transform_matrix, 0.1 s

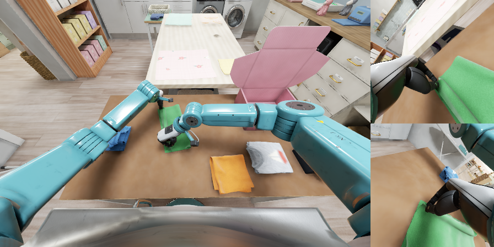R 388 75 843, 0 0 -100, -3 100 0, 0, tips 14 38 125, 17 50 125, 6 45 63. L 633 137 844, 0 0 -100, -100 -6 0, 0, tips 16 -40 123, 16 -54 124, 7 -45 63. Base. Head 0 54. Camera 137 0 1365, 58 0 -81, 0 -100 0
right matrix: -0.999 -0.034 -0.003 0.388 -0.034 0.999 0.002 0.075 0.003 0.002 -1.000 0.843; gripper: 0.000; thumb: 0.014 0.038 0.125; index: 0.017 0.050 0.125; middle: 0.006 0.045 0.063
left matrix: 0.061 -0.998 0.003 0.633 -0.998 -0.061 -0.004 0.137 0.004 -0.002 -1.000 0.844; gripper: 0.000; thumb: 0.016 -0.040 0.123; index: 0.016 -0.054 0.124; middle: 0.007 -0.045 0.063
base: 0.000 0.000 0.000
head: -0.001 0.949

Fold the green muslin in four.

right matrix: -0.999 -0.033 -0.003 0.387 -0.033 0.999 -0.004 0.076 0.003 -0.004 -1.000 0.837; thumb: 0.017 0.058 0.118; index: 0.021 0.031 0.117
left matrix: 0.060 -0.998 -0.003 0.633 -0.998 -0.060 -0.003 0.137 0.003 0.003 -1.000 0.839; thumb: 0.017 -0.053 0.118; index: 0.019 -0.042 0.119
